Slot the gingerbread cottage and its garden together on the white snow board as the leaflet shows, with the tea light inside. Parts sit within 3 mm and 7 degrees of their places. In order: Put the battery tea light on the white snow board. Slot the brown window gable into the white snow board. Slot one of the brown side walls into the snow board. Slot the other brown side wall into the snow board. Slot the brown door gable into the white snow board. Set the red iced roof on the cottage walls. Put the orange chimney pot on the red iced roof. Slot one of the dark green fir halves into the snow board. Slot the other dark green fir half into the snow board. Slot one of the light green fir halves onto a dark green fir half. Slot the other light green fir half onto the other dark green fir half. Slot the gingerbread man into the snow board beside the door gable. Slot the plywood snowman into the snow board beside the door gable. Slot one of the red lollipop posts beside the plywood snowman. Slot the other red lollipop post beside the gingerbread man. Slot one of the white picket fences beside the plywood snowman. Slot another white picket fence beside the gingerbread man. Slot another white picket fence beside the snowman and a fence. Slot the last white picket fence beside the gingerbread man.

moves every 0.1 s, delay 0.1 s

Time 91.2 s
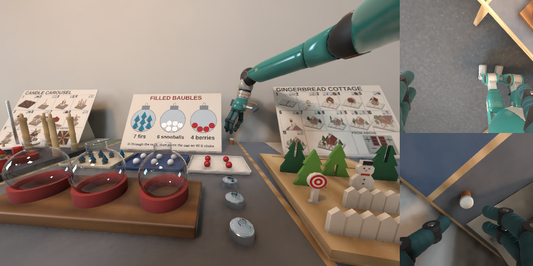C510 R538525408479596516433497426040t500471645i512528647m488528647e584461333 L396468236500600500583500556126t500575645i512426647m488426647e379443171 E466510

R499505500e500502500
R500502499500500500500e501500499
R500500500
hold
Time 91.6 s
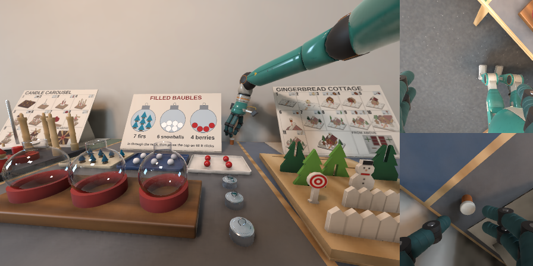C510 R538528408479596516433498426040t500471645i512528647m488528647e584461334 L396468236500600500583500556126t500575645i512426647m488426647e379443171 E466510

R500501500
R500506499
R501511498
R501515499
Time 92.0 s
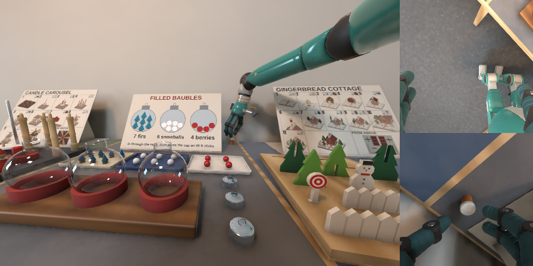C510 R538529408479596516433498426040t500471645i512528647m488528647e584461334 L396468236500600500583500556126t500575645i512426647m488426647e379443171 E466510

R500517500
R499515500
R501511500
R501505500
